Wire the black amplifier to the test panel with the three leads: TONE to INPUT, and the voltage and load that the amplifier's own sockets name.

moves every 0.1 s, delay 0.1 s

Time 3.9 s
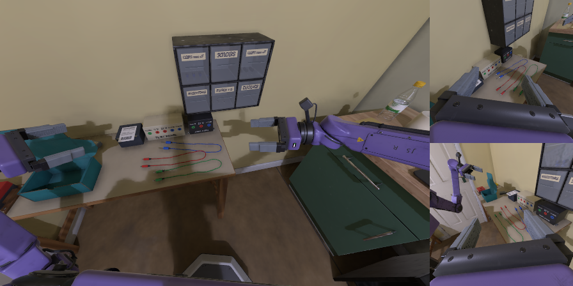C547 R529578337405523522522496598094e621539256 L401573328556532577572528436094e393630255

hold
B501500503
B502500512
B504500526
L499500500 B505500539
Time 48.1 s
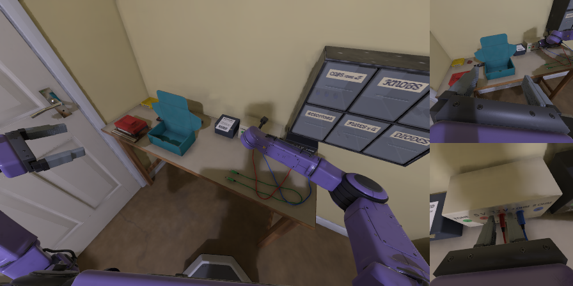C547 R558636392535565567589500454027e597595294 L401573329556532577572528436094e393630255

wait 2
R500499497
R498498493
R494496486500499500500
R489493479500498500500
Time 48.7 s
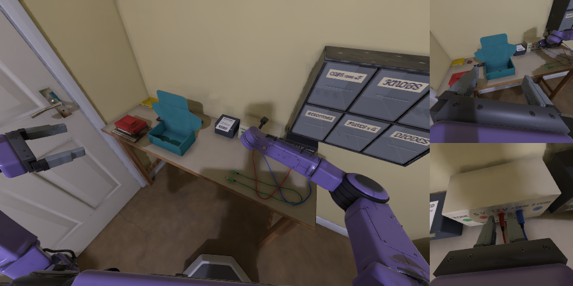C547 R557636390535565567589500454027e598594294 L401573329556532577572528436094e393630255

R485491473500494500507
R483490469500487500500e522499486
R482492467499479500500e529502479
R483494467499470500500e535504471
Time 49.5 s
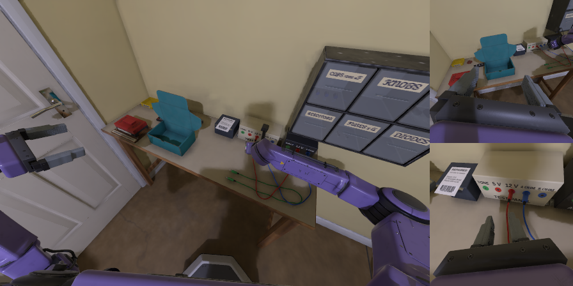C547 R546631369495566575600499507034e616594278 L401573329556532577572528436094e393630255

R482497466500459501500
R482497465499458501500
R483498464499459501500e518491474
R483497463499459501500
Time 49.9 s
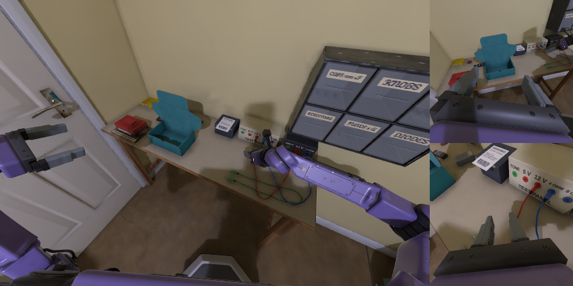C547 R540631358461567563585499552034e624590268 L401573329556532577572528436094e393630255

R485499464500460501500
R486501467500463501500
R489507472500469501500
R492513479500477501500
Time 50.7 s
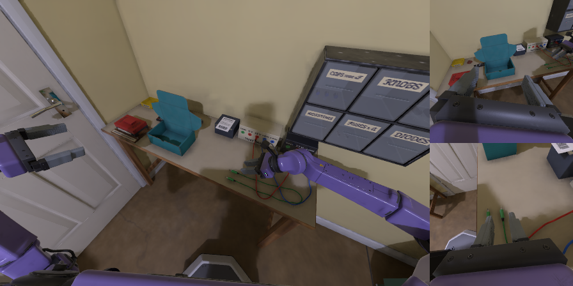C547 R533636343434567534545500589034e626589263 L401573329556532577572528436094e393630255

hold
hold
hold
R496504502500500500496
R491510504
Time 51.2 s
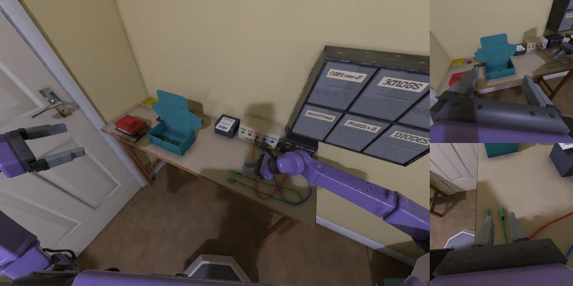C547 R533637343433567533545500589034e626590264 L401573329556532577572528436094e393630255

R484518507
R480524510
R480524509
R484522507
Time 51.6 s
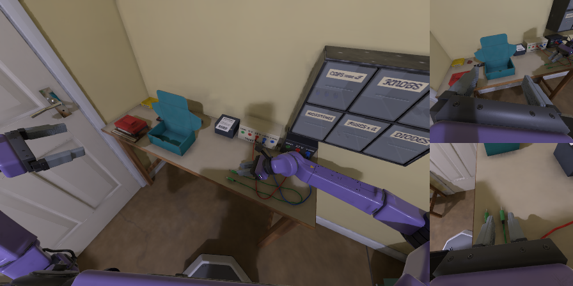C547 R528643346433567533544500590030e622593269 L401573329555532577572528436094e393630255

R491515505500500500500
R495510502
R498505501
R499502500500500500470
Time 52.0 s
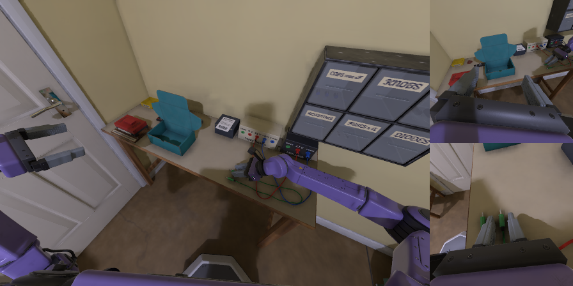C547 R525648347433567533544500590030e620595271 L401573329555532577572528436094e393630255

hold
hold
hold
hold
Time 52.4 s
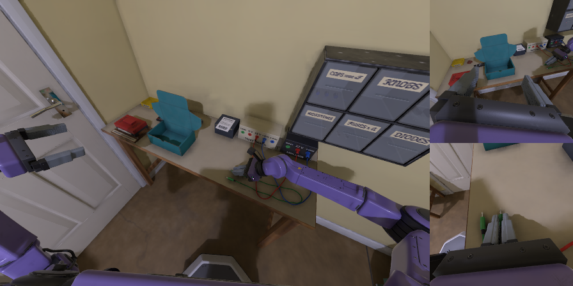C547 R525649347433567533544500590010e620595272 L401573329556532577572528436094e393630255

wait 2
R501496500
R501491500
R502482501500502500500e503496497
R503476503500504500500
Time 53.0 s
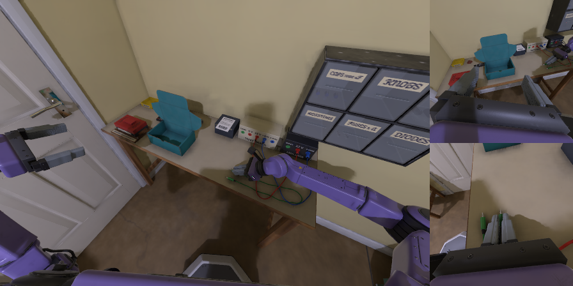C547 R525646347433567533545500589010e621595271 L401573329556532577572528436094e393630255

R504474509500511500500
R504476517500519500500
R504481527500528499500
R504486534500535500500e489504514
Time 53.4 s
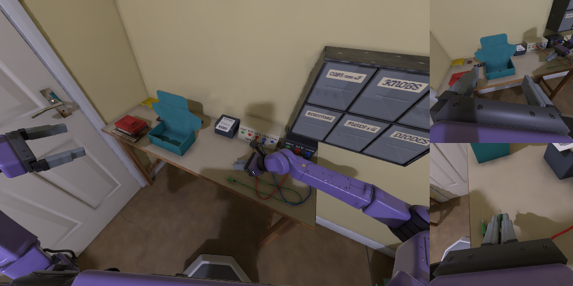C547 R526639352441567544560501580010e621593272 L401573329556532577572528436094e393630255

R504489538501540500500e483508520
R505490539501542500500e476512525
R505490539501543500500
R506491538501543500500
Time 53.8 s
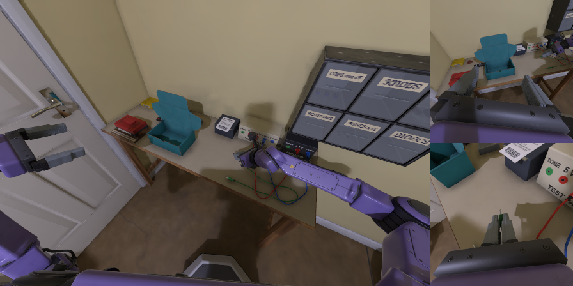C547 R528635365467568566590501544010e614595279 L401573329555532577572528436094e393630255

R506492537501543500500
R506494536501543499500
R506495535501543499500
R506496533501542499500
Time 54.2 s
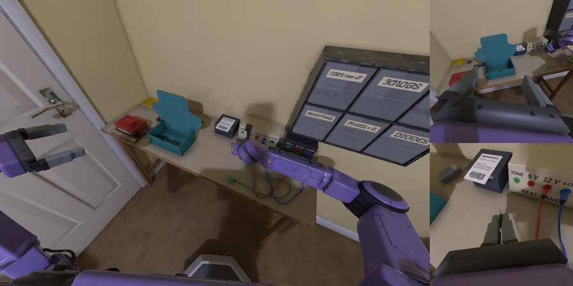C547 R531633377502567574600500496010e600595292 L401573329555532577572528436094e393630255

R507499532500537500500
R509502531500531500500
R511506529500522500500
R512509527500514499500e471505508
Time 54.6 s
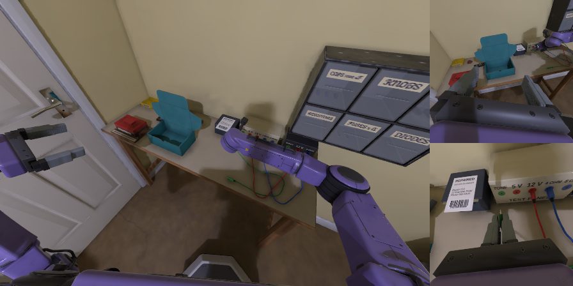C547 R534633388530567568591501459010e584592300 L401573329555532577572528436094e393630255

R510510521
R508509515
R504505509
hold
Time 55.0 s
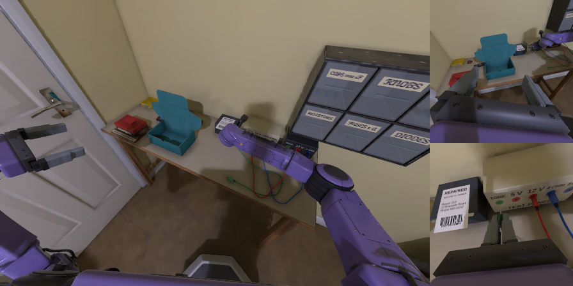C547 R537636394535567566589500453010e579594301 L401573329555532577572528436094e393630255

hold
hold
R502501502
R504501505
R505500509
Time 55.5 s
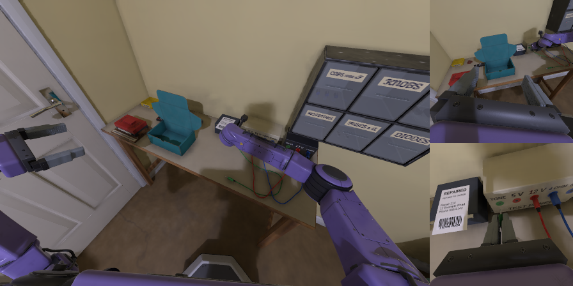C547 R537636395534567566589500454010e579594301 L401573329556532577572528436094e393630255

R505500510
R505499511
R505500510
R504500508
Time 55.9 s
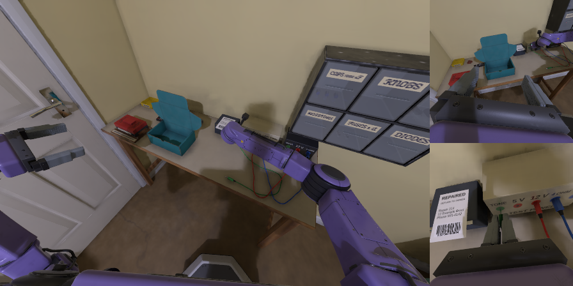C547 R539636399534567566589500454010e578594302 L401573329556532577572528436094e393630255

R503500506
R503500505
hold
hold
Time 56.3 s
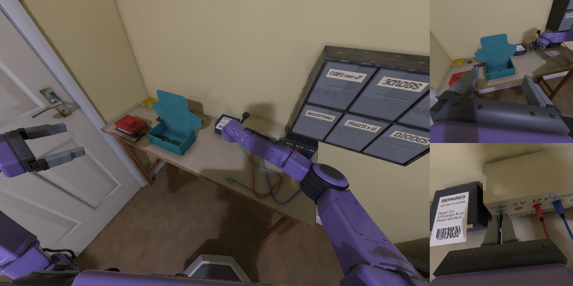C547 R539636400534567565589500454010e577594302 L401573329556532577572528436094e393630255

hold
hold
R503500505
R505500509
R507501512
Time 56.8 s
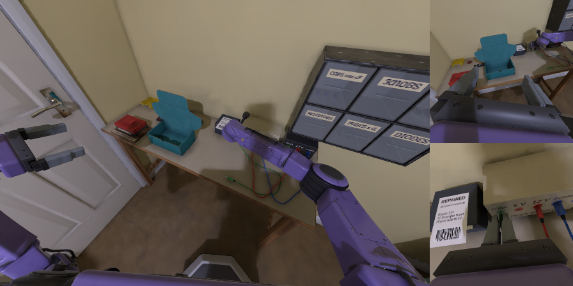C547 R540636401534568565589500454010e577594303 L401573329556532577572528436094e393630256

R508501514
R508501514
hold
hold
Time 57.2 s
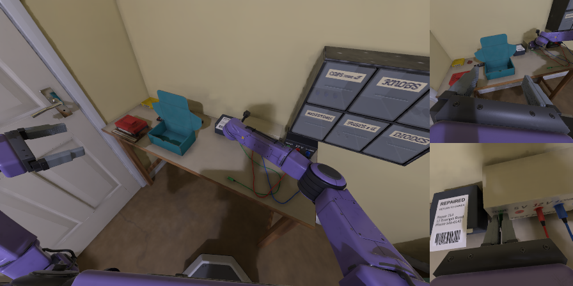C547 R541636403534569564589500454010e576594304 L401573329556532577572528436094e393630256

hold
R503500504
R500500498
R499500497
R499500497
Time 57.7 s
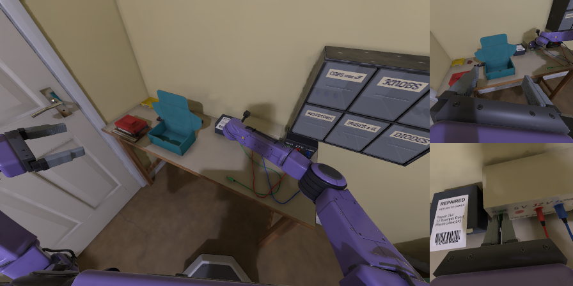C547 R540636401534567566589500454010e577594302 L401573328556533577572528436094e393630255

hold
hold
hold
hold
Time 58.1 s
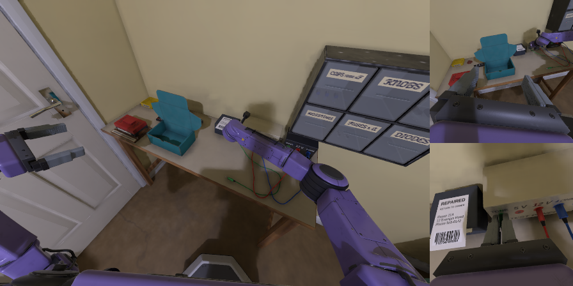C547 R540636401534567566589500454010e577594302 L401573328556532577572528436094e393630255

R500499499500500500500
hold
hold
hold
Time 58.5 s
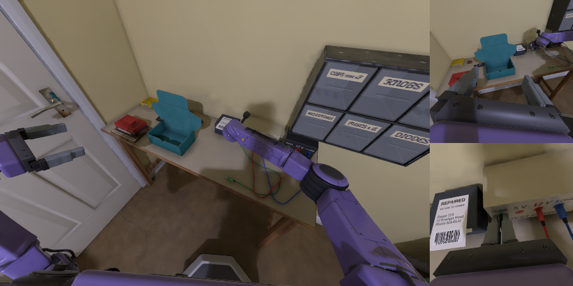C547 R540636401534567566589500454010e577594302 L401573328556532577572528436094e393630255

R500500500
hold
hold
hold
R500500499500500500517
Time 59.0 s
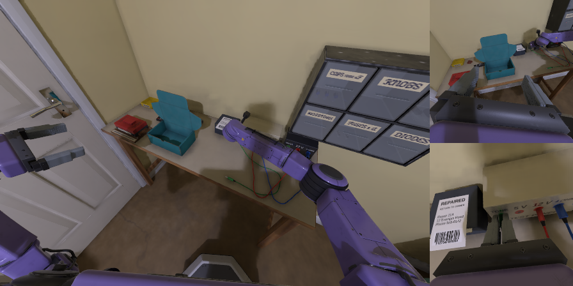C547 R540636401534567566589500454010e577594302 L401573329556532577572528436094e393630255

hold
hold
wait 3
R500499499
R497498495
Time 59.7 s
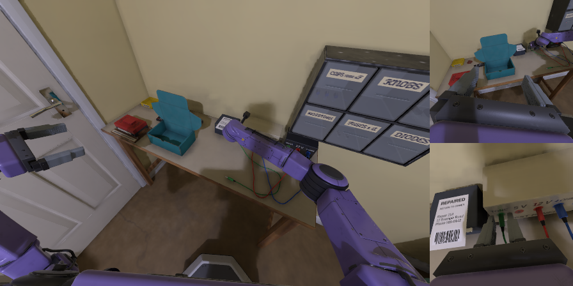C547 R540636401534567566589500454027e577594302 L401573329556532577572528436094e393630255

R494496489
R490494481500499500500
R488492473500496500507
R487491466500490500500
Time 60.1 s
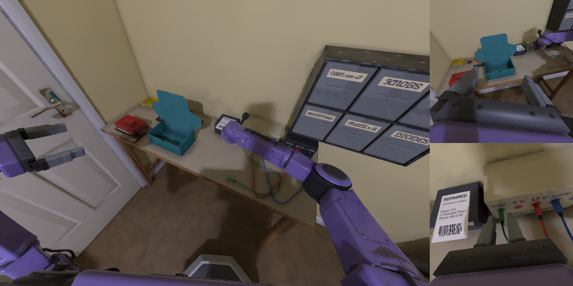C547 R537634394533566567590500456034e580593301 L401573329556532577572528436094e393630255

R489492460501484500500
R492493456501475500500
R494495453502468500500
R495496452502463500500
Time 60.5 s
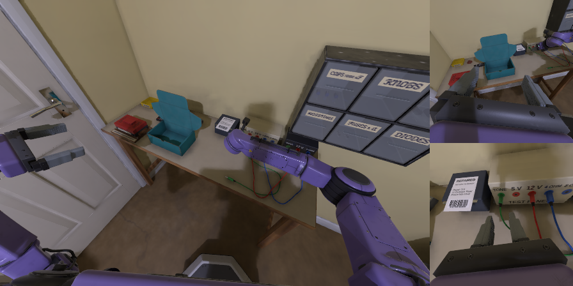C547 R534632382516565574598500479034e596593295 L401573329556532577572528436094e393630255

R495497450503461500500e557508457
R494496450503461500500
R494497448503460501500
R494497448503460501500
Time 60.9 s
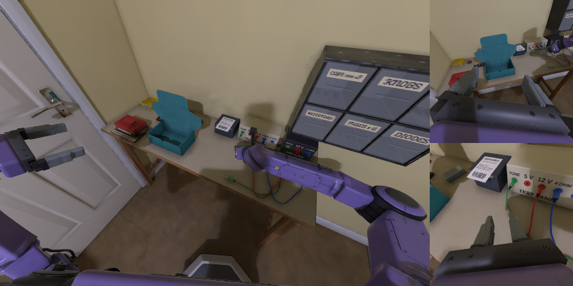C547 R532631365482563576597500523034e614594280 L401573329556532577572528436094e393630255

R495498446503460502500
R495498446502460502500
R496498446502460503500
R496500450502463503500
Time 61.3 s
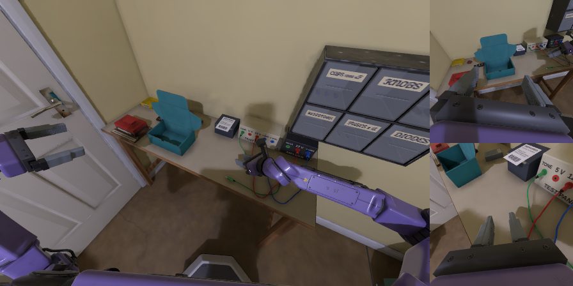C547 R530631347449561561576500565034e626589265 L401573329556532577572528436094e393630255

R497504456502468503500
R498510467502476503500
R499515478501483502500
R499516489
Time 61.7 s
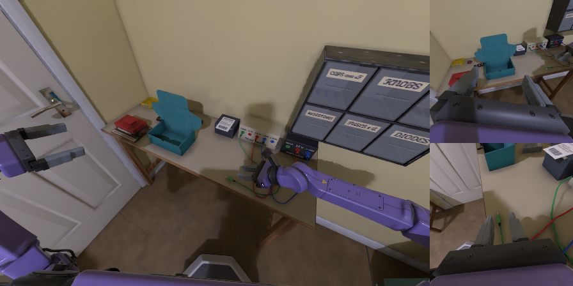C547 R529633334431558543553500585034e630585257 L401573329556532577572528436094e393630255

R500514495
R500508499e499507499
Re499506499
R500502500
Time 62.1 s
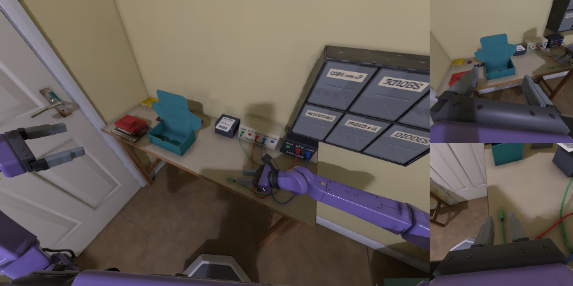C547 R529637333429558541550500587034e630587257 L401573329556532577572528436094e393630255

hold
hold
hold
R495504502500500500496
R490508505
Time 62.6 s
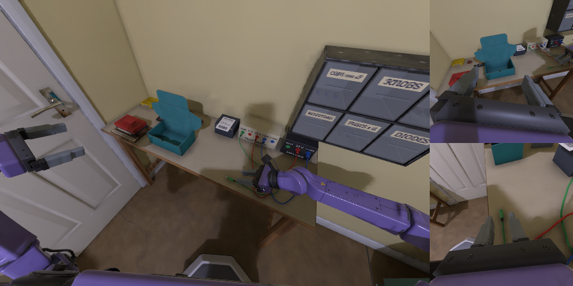C547 R529637333429558541550500587030e629587257 L401573329556532577572528436094e393630255

R482516508
R477522511
R478524510
R482521508501500501500
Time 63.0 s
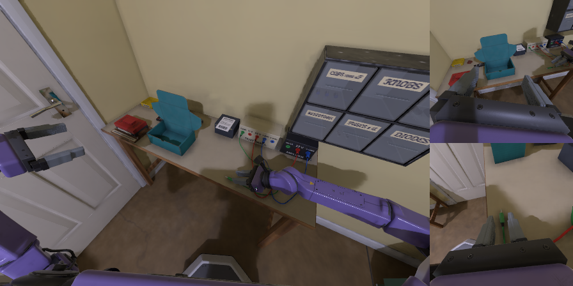C547 R522644336429558540550500587030e625592264 L401573328555532577572528436094e393629255

R490515505
R495510503
hold
R499502501500500500470
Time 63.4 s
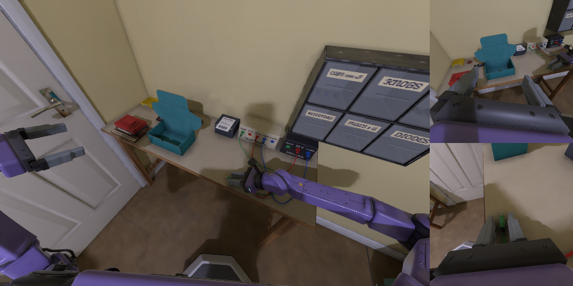C547 R519648338429557541550500587030e623595267 L401573329555532577572528436094e393629255

hold
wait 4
R500499500
R501496499
R502491499
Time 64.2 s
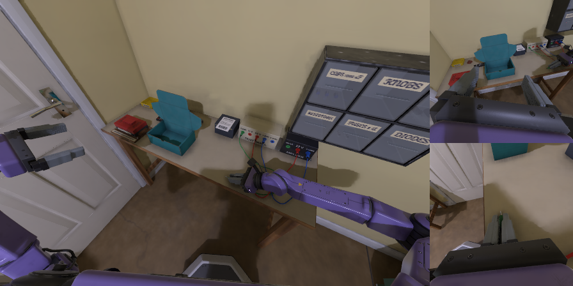C547 R519648338429557541550500587010e623595267 L401573329556532577572528436094e393630255

R505483500500502500500
R509477501500504500500
R518474505500511500500
R528476510500518500500
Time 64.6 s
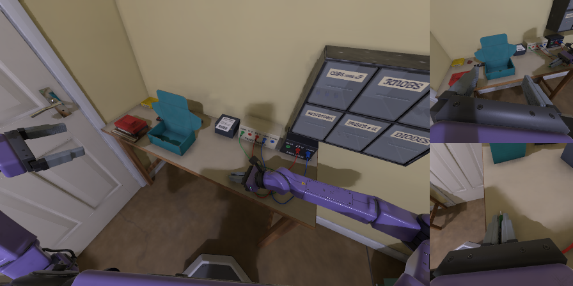C547 R522641338431557544554500584010e625592264 L401573329556532577572528436094e393629255

R540480516500527500500
R550485520500533500500
R557489522500538500500
R560491523500540500500
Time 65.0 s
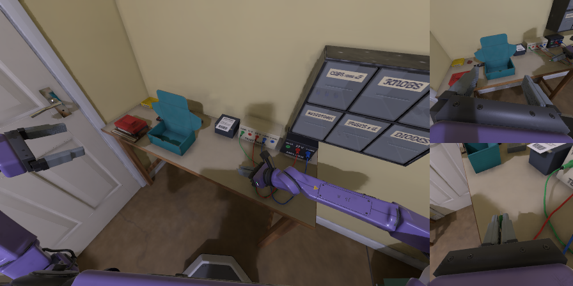C547 R535636343446557562576500566010e629590256 L401573329556532577572528436094e393630255

R561492523500541500500e503503488
R562492523501542500500
R562494522501542499500
R562495520501542499500
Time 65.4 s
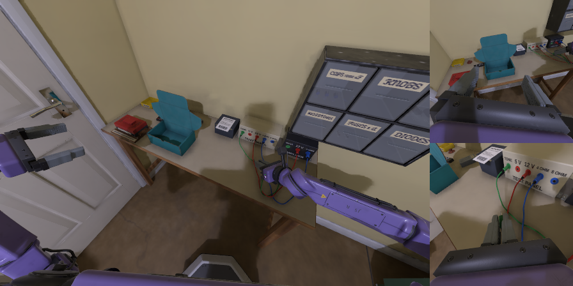C547 R555633350480557579597501524010e630591253 L401573329556532577572528436094e393630255

R562495519500541499500
R561497518500540500500
R556500519500536500500
R549504520500530500500
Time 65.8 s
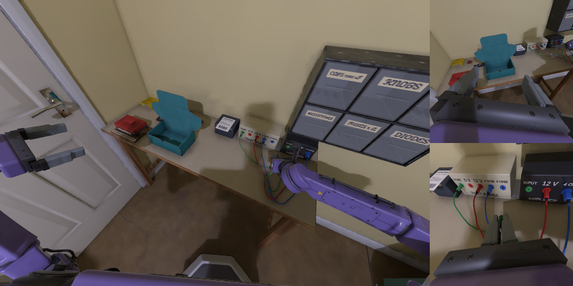C547 R576632357518557580597501478010e628592258 L401573329556532577572528436094e393630255

R538508522499521499500
R527510522499513499500e491510514
R517510519
R510508514
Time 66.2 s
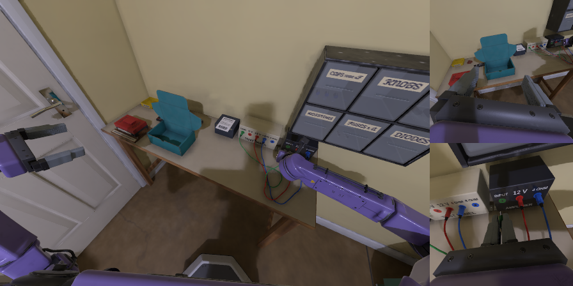C547 R589634364538557573589500454010e625594263 L401573328555532577572528436094e393630255

R505505508
hold
hold
hold
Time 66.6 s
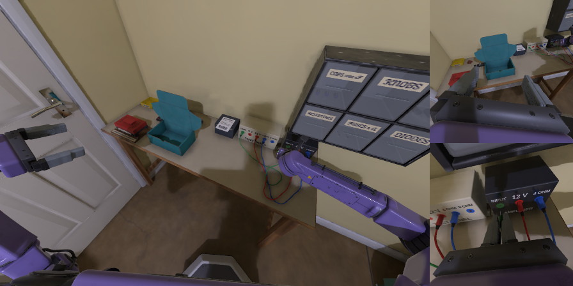C547 R591636367538557573589500454010e625595264 L401573329556532577572528436094e393630255

R501500502
R503500505
R505500508
R506500510
R506500511
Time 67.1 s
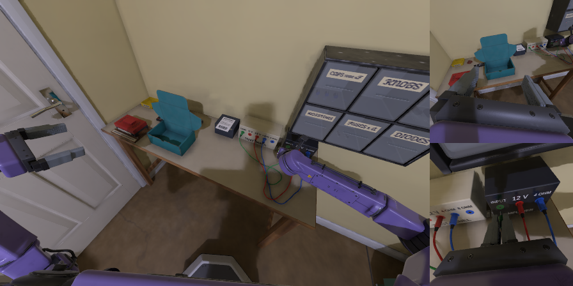C547 R592636368538557573589500454010e624595264 L401573329556532577572528436094e393630255

R505499510
R504499508
R503500505
R502499504
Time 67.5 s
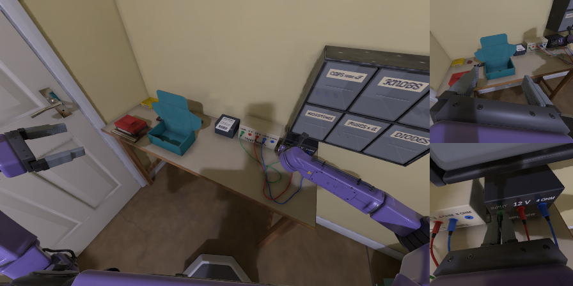C547 R593636371538558573589500454010e624595266 L401573329556532577572528436094e393630255

hold
hold
R504500507
R505500509
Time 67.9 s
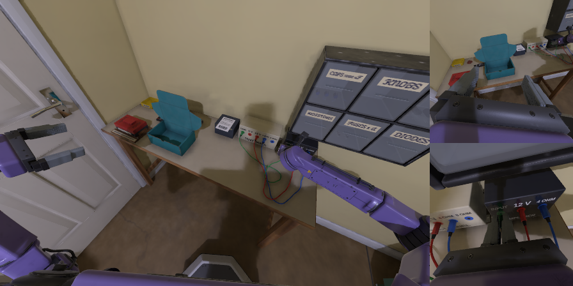C547 R593636372538558573589500454010e624595266 L401573329556532577572528436094e393630255

R506500512
R507500514
R507500514
hold
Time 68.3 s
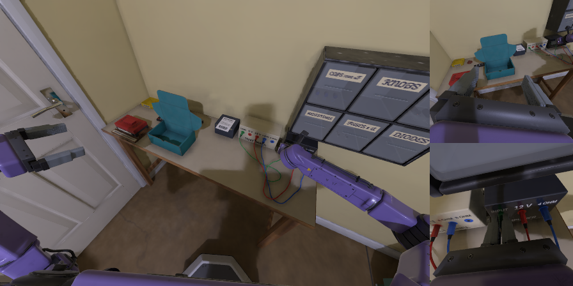C547 R594636374537559572589500454010e623596268 L401573329556532577572528436094e393630256

hold
hold
R503499503
R500499498
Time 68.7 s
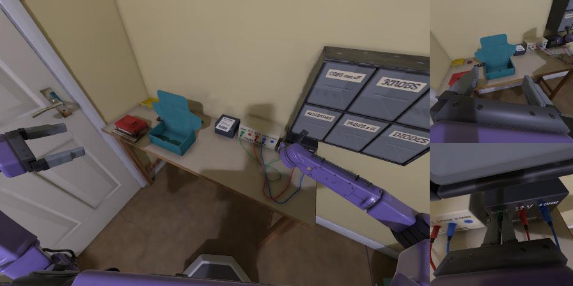C547 R594636374537559572589500454010e623595268 L401573329556532577572528436094e393630256

R499499496
hold
hold
hold
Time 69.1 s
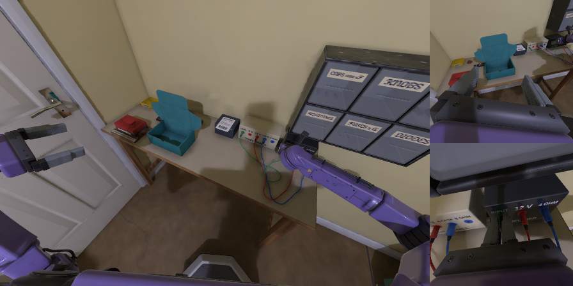C547 R594636373538557573589500454010e623595266 L401573328556533577572528436094e392630255

hold
R500499499
hold
hold
hold
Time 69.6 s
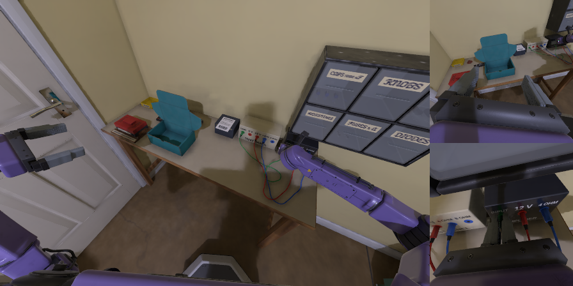C547 R594636373537557573589500454010e623595266 L401573328556532577572528436094e393630255

R500500500500500500500
hold
hold
hold
R500500499500500500517
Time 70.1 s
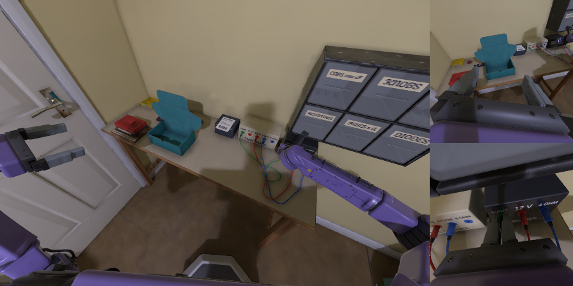C547 R594636373537557573589500454010e623595266 L401573329556532577572528436094e393630255

hold
hold
R500500500
hold
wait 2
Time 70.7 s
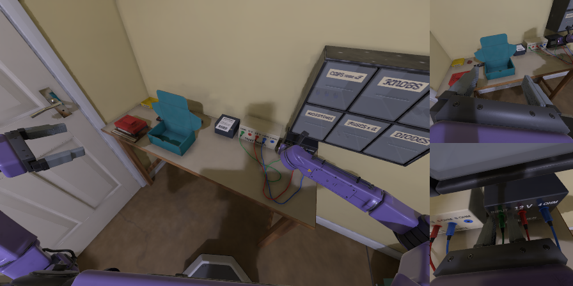C547 R594636373537557573589500454027e623595266 L401573329556532577572528436094e393630255

R499499497
R496497492500501500500
R493495484
R489492478500501500507
R488489471
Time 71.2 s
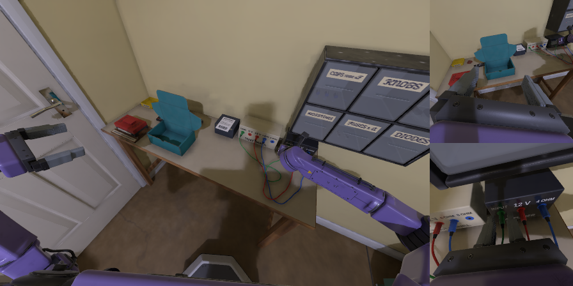C547 R592635369538557573589500454034e625594265 L401573329556532577572528436094e393630255

R486485465
R488481460
R488478456
R490477456
